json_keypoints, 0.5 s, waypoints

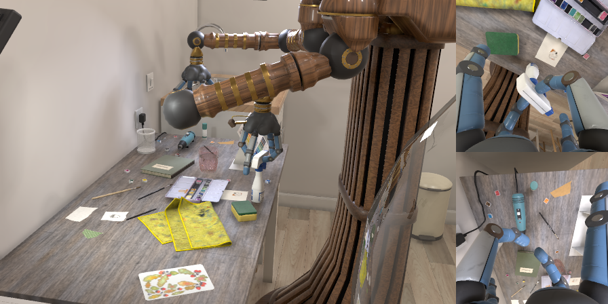R 561 -661 214, 0 0 -100, -55 84 0, 21, tips 0 -20 163, 144 0 160, 0 20 163, -146 0 157. L 277 -74 156, -1 0 -100, 91 -41 -1, 19, tips 0 22 163, 116 0 177, 0 -17 163, -116 0 177. Base. Camera 342 1567 749, 3 -95 -33, -100 -4 3
{"right": {"points": [561.2, -660.7, 334.0, 571.9, -677.5, 213.9, 549.7, -643.6, 214.1], "thumb": [0.0, -20.2, 162.6], "index": [143.5, 0.0, 159.8], "middle": [-0.1, 20.0, 162.8], "ring": [-145.9, 0.0, 157.5]}, "left": {"points": [277.5, -74.1, 276.2, 294.7, -82.0, 156.1, 259.0, -65.7, 156.3], "thumb": [0.0, 21.8, 162.8], "index": [115.9, 0.0, 177.0], "middle": [0.2, -17.0, 163.3], "ring": [-115.6, 0.0, 177.1]}, "base": [0.0, 0.0, 0.000]}

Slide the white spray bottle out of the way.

{"right": {"points": [561.4, -660.6, 334.0, 572.0, -677.3, 214.0, 549.9, -643.5, 214.1], "thumb": [0.0, -19.9, 161.9], "index": [147.4, 0.0, 155.9], "middle": [-0.1, 19.8, 162.4], "ring": [-146.4, 0.0, 157.5]}, "left": {"points": [277.0, -73.4, 276.7, 296.8, -82.4, 156.6, 255.9, -63.8, 156.9], "thumb": [0.0, 25.3, 163.1], "index": [115.5, 0.0, 177.2], "middle": [0.3, -19.4, 163.6], "ring": [-115.5, 0.0, 177.2]}, "base": [0.0, 0.1, 0.000]}
